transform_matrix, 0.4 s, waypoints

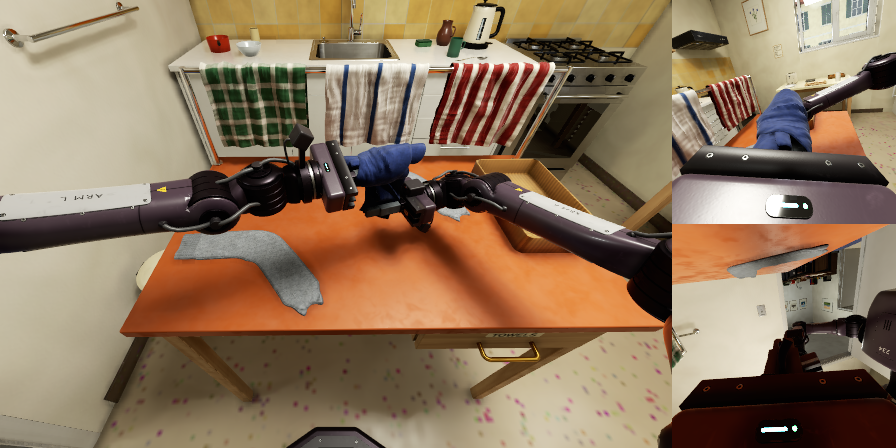R 538 -71 979, -31 95 0, -95 -31 4, 4. L 521 -86 1098, 31 -95 0, -92 -30 -27, 6. Base. Head 0 46. Camera 137 -1 1353, 69 0 -72, 0 -100 0
right matrix: -0.038 -0.951 -0.305 0.538 -0.008 -0.305 0.952 -0.071 -0.999 0.039 0.004 0.979; gripper: 0.004
left matrix: -0.258 -0.915 0.309 0.521 -0.085 -0.297 -0.951 -0.086 0.962 -0.272 -0.001 1.098; gripper: 0.006
base: 0.000 0.000 0.000
head: 0.000 0.800

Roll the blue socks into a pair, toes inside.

right matrix: -0.068 -0.950 -0.305 0.539 -0.015 -0.305 0.952 -0.071 -0.998 0.069 0.006 0.980; gripper: 0.002
left matrix: -0.517 -0.798 0.310 0.521 -0.171 -0.258 -0.951 -0.086 0.839 -0.544 -0.003 1.092; gripper: 0.005
base: 0.000 0.000 -0.001
